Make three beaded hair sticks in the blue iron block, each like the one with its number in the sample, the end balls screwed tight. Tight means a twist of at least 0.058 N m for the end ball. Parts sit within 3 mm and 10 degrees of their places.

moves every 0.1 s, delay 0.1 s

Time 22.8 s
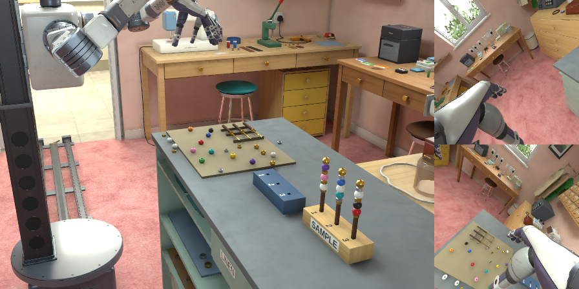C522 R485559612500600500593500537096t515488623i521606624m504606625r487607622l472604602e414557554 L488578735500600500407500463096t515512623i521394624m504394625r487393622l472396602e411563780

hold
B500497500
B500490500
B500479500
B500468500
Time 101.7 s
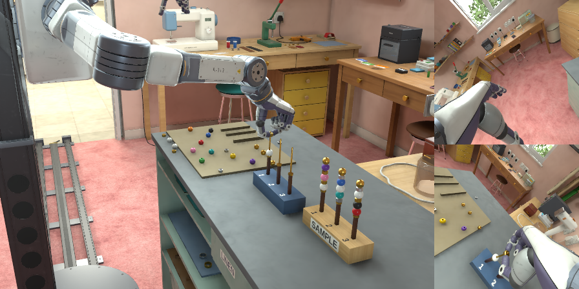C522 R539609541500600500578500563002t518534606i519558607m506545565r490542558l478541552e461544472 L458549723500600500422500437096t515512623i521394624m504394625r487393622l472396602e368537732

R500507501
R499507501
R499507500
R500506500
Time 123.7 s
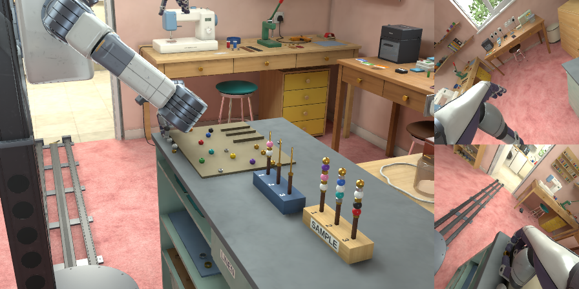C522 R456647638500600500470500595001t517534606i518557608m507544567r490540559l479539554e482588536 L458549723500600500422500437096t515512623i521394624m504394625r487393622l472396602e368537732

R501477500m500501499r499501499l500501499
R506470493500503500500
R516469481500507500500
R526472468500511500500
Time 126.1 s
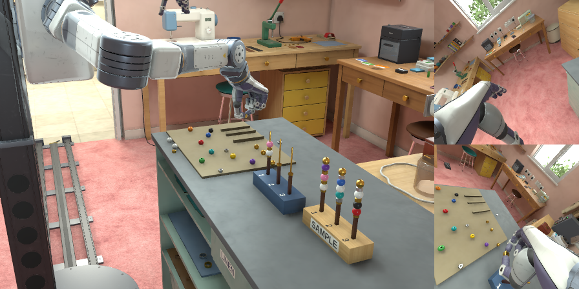C522 R523602559500600500562500579002t517534606i518557608m507545565r490542558l478541552e461543472 L458549723500600500422500437096t515512623i521394624m504394625r487393622l472396602e368537732

R530487463500512500500
R523495473500509500500
R515506482500506500500
R507514491500504500500
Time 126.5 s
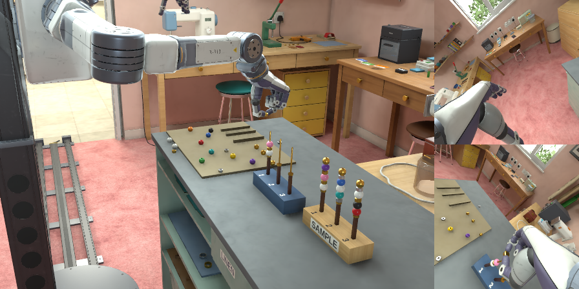C522 R536596543500600500575500566002t517534606i518557608m507545565r490542558l478541552e459541470 L458549723500600500422500437096t515512623i521394624m504394625r487393622l472396602e368537732

R502517496
R501512499
R500506500499500499500
hold
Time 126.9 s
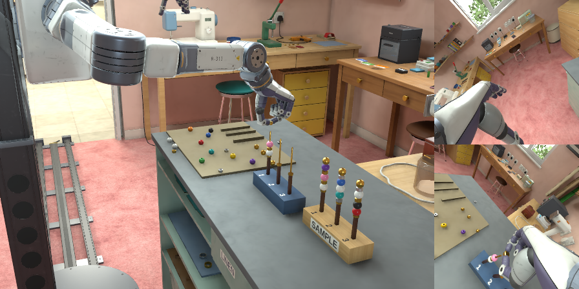C522 R538601541500600500577500563002t517534606i518557608m507545565r490542558l478541552e459542471 L458549723500600500422500437096t515512623i521394624m504394625r487393622l472396602e368537732

hold
hold
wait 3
R501501500t499503499i501495498r500501500
R501503501
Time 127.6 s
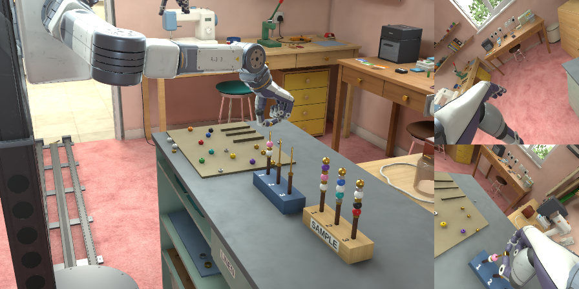C522 R538602541501600499577500563002t517534606i518557608m507545565r490542558l478541552e459542471 L458549723500600500422500437096t515512623i521394624m504394625r487393622l472396602e368537732

R501505501
R501506501
R502506501
R502506501
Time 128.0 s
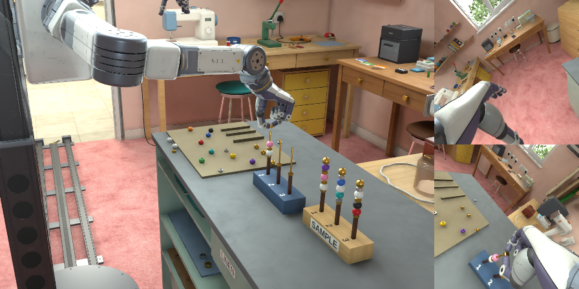C522 R539603541500600499577500563002t516534607i519557608m507545565r490542558l478541552e460543471 L458549723500600500422500437096t515512623i521394624m504394625r487393622l472396602e368537732

R501505501
R500505500
R500504500
R500503500
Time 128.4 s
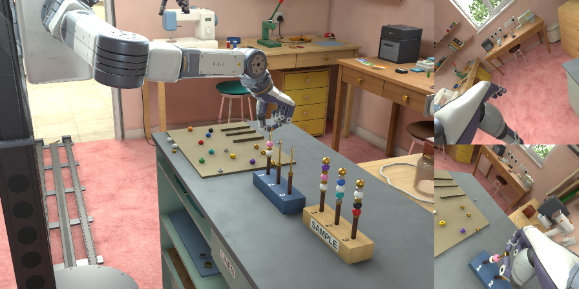C522 R539605542500600499577500563002t516534607i519557608m507545565r490542558l478541552e461543471 L458549723500600500422500437096t515512623i521394624m504394625r487393622l472396602e368537732

R500503500
R500504500
R500505500
R500506500
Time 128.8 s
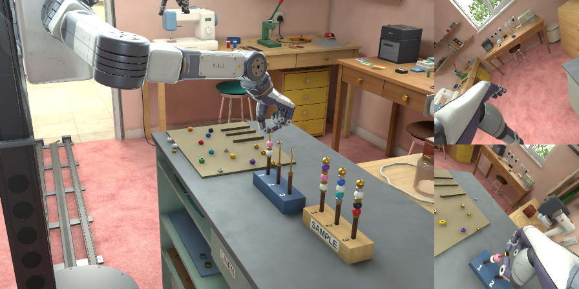C522 R539606542500600499577500563002t516534607i519557608m507545565r490542558l478541552e461544471 L458549723500600500422500437096t515512623i521394624m504394625r487393622l472396602e368537732

R500506500
R500507501
R500506501
R499506501
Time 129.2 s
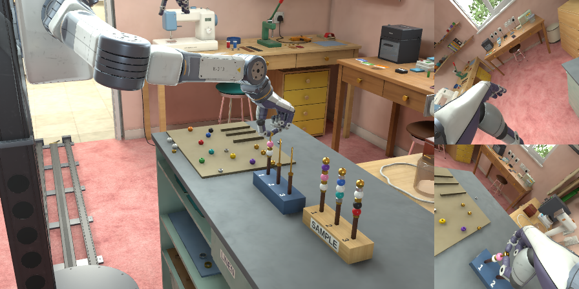C522 R539609542501600499577500563002t516534607i519557608m507545565r490542558l478541552e461544472 L458549723500600500422500437096t515512623i521394624m504394625r487393622l472396602e368537732

R499506501
R499506501
R500506501
R500506500
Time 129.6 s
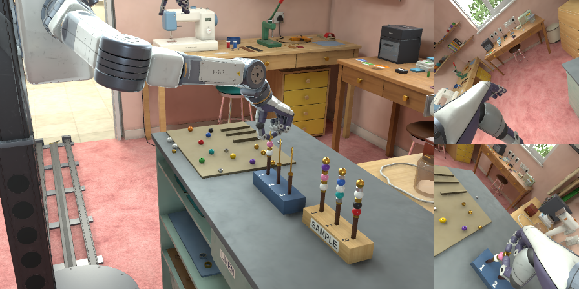C522 R539611542501600499577500563002t516534607i519557608m507545565r490542558l478541552e461545472 L458549723500600500422500437096t515512623i521394624m504394625r487393622l472396602e368537732

R500505500t500501499i500498498
Rt501500500i500499500
Rt500498500i500502500
Rt500495501i500504500
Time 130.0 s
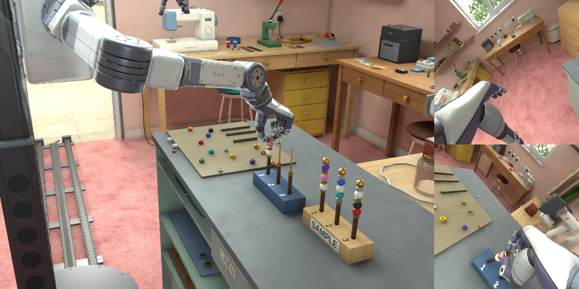C522 R539613542501600499577500563002t516534607i518557608m507545565r490542558l478541552e461545472 L458549723500600500422500437096t515512623i521394624m504394625r487393622l472396602e368537732

Rt499492500i499510500m500499502r500500502l500500502
Rt500494500i499509500m500499505r500500503l501498503
Rt501498500i499505500m500499507r500498506l501497503
Rt501501500m500500506l500499502
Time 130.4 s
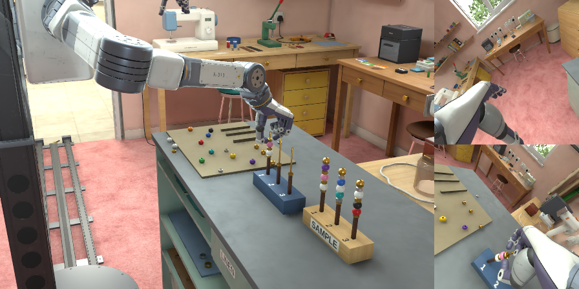C522 R539613542500600499577500563012t516527607i518564608m507544566r490542559l478541553e461546472 L458549723500600500422500437096t515512623i521394624m504394625r487393622l472396602e368537732

Rm500500504l500500502
Rm500500503r500500502l501499502
Rr500500502l500500502
Rl500500502
Rr500500501l500500502
